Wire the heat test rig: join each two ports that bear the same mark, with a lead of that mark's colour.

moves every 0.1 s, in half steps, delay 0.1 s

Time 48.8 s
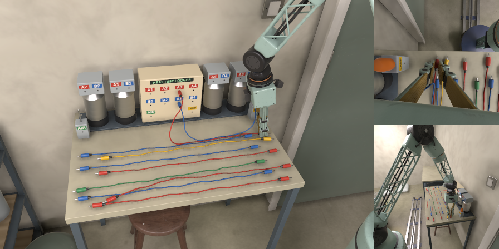C540 R589707491523597502509500400013e610526437

hold
hold
R502488498
R504474498500498500500
R512464496500488500500
R518464492500478500500
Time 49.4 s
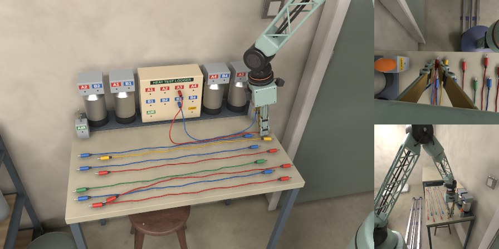C540 R589704491523597502510500401012e612525436

R524458488500472500500
R526454486500468500500
R522452488500464498500
R514452488500464498500
R504454490500464498500
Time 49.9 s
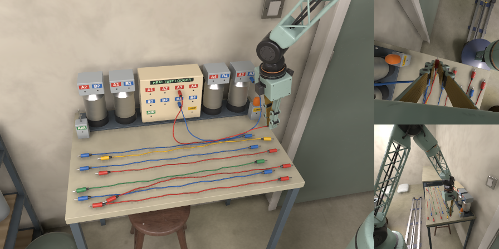C540 R595692488520598509537501407012e621515424

R496452492498464498500
R490454496498464498500
R484456500498464498500
R478460502500464500500
R474462504500464500500
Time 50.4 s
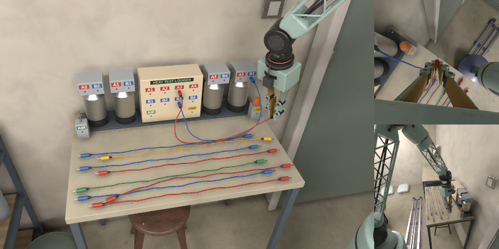C540 R594680486517597515566500425012e628509413

R472464508500464500500
R470466512500464500500
R468468514500466502500
R466472514500464502500
R464474518500464502500
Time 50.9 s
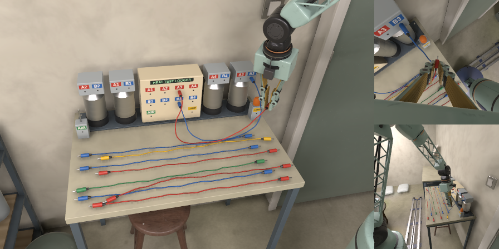C540 R586670488511597520587499451012e631506406

R464476522500464500500
R466480526500464500500
R464484530500464502500
R466486534502464502500
R468486538502464502500
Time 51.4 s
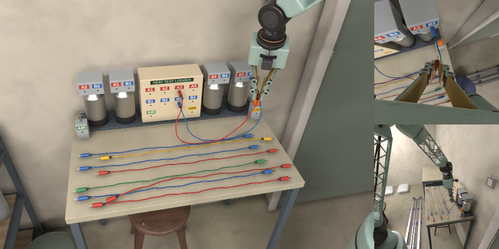C540 R577664495505598521599499484012e631506407

R472492544502464502500
R474494546500466502500
R480498544500470502500
R486500540502476502500
R492500534504486502500
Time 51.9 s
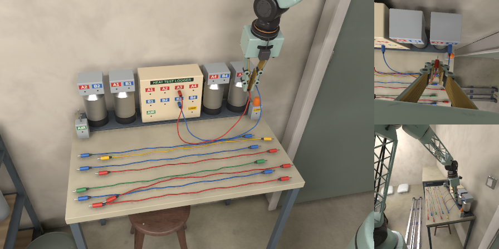C540 R569662506497598521599499516012e629509413

R496500524
R498500514
hold
hold
hold
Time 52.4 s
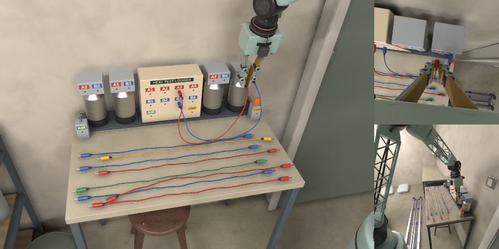C540 R568662511495597522598500522012e628510416

hold
R498500506
R496500514
R496500516498500500500
R496500514
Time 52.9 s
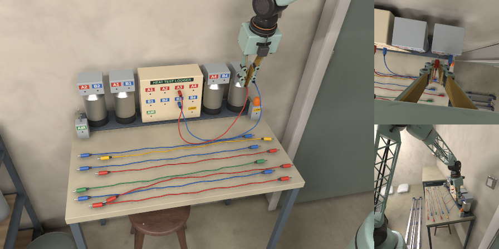C540 R567662513495597522598500522012e628510417

R498500510
R498500508
hold
R500500502
hold
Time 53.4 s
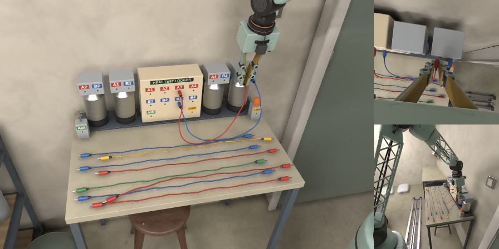C540 R567662515495598521598500522012e627511419

hold
R498500510
R496500518
R494500524
R494500524
R496500520
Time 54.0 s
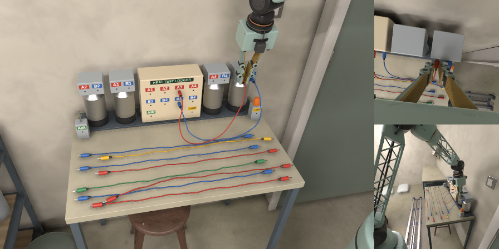C540 R566662518496598520598500522012e626512421

hold
R498500508
R498500502
R498500500
hold
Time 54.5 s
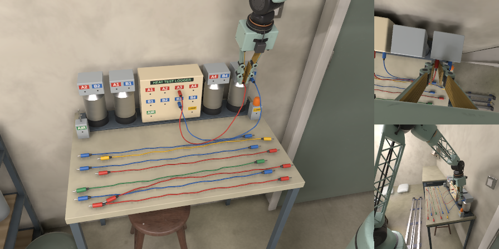C540 R566662518495598521598500522012e626512421

R500498502
hold
R500498502502500502511
hold
hold
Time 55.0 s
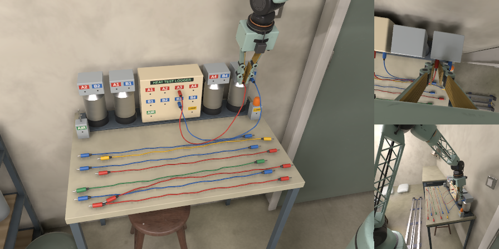C540 R566662518495598522598501522014e627512421

hold
R500500498
R500488496
R502474492500502498500
R506458482500510500500
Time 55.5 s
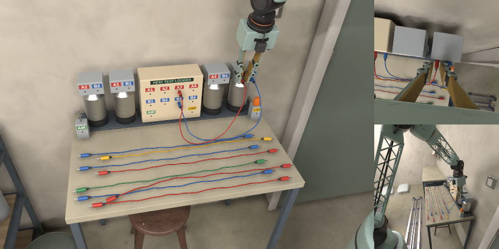C540 R566659517495597522598500521024e628511419

R508454470500520500500
R512458452498528500500
R515472438498534498500
R519488432498536498500
R519500430500538498500
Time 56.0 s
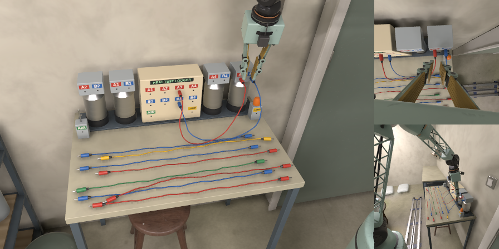C540 R569650506500597523600501499024e631507409

R519514436498538498500
R517520438498536500500
R516528442496536500500
R514532444496538498500
R514538450496538498500
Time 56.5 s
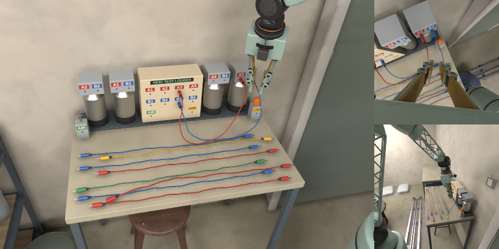C540 R575656488508597522592501461024e633504400

R514540452498536500500
R514544454498536500500
R512546458496536500500
R510550462496538500500
R512552464498538500500
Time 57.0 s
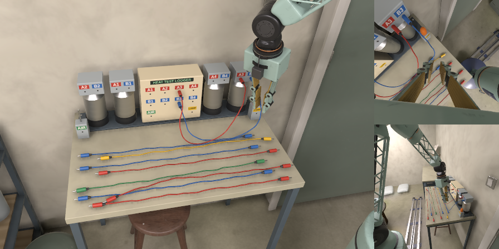C540 R578667477514597518576501434024e629505400

R510556468498536500500
R510560474498536500500
R508562482498536500500
R506566488498536500500
R502570500498536500500
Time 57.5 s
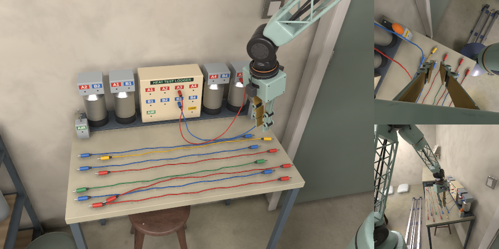C540 R580683470520597511548500412024e620509407

R500570514498536500500
R496562536500534500500
R492550554500528502500
R487532564500516502500
R487518564
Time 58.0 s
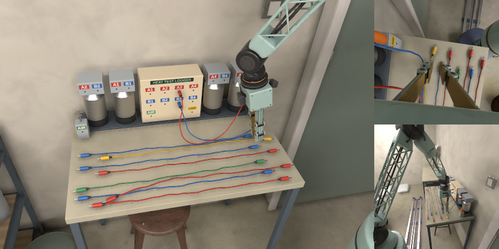C540 R579699478523597504520499402024e609520423

R490506546
R494504530
R496500514
R498500504
hold
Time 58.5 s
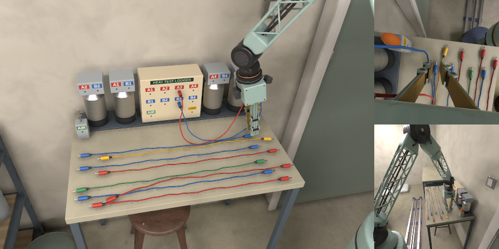C540 R577701487522597503519499402024e606525431

hold
hold
R496508502494498498496
R492518504486494498500
R484524504482494496500
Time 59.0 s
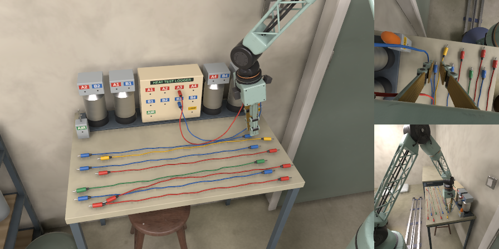C540 R577702487523597501521497402020e606525432

R480518500482494496500
R478516498488496498500
R484512498
R490506496
R494502498
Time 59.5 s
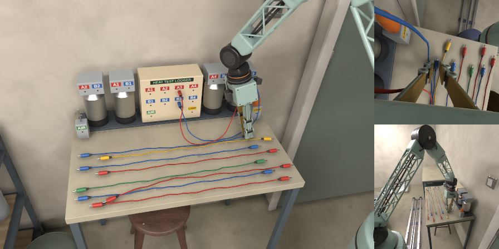C540 R572706487526596492524486404020e600532439

hold
hold
hold
R500500500500500500480
hold
hold
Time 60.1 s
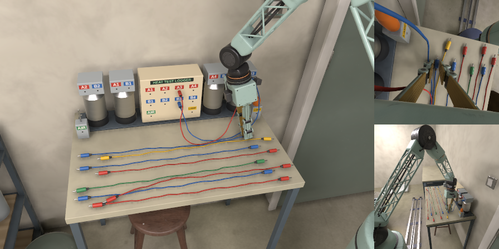C540 R572706487525596492524486404013e600532439

hold
hold
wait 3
R500486500
R498472498500498500500
R496454482500490502500
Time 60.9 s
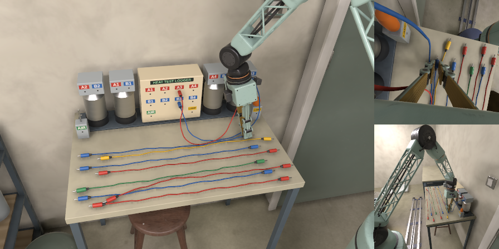C540 R572705487525596492524486404012e600532438

R490444464500482502500
R480428448502474500500
R466424442502468500500
R452422446500464500500
R444426454498464502500
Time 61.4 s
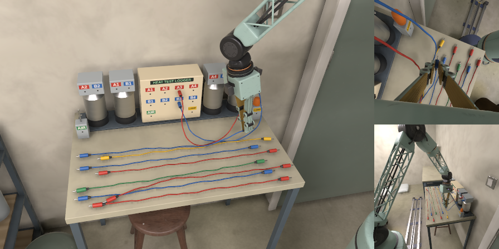C540 R567689477524597499542489410012e605521422

R434432461498464502500
R428438469498464504500
R422444479500464504500
R418450487500462504500
R412458493500462504500
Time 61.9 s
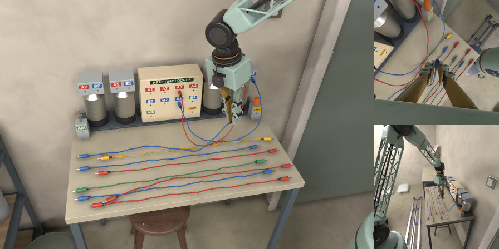C540 R550671467521597508570491430012e606514406

R410464499502462504500
R408474503502462506500
R406484507502462506500
R404498513502464506500
R402510519502464506500
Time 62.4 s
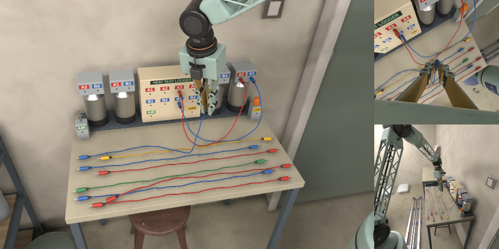C540 R526661466515598516591493459012e599516402

R406528525502462508500
R414542531502462508500
R426560539504462508500
R436572547504462508500
R451574562504464508500
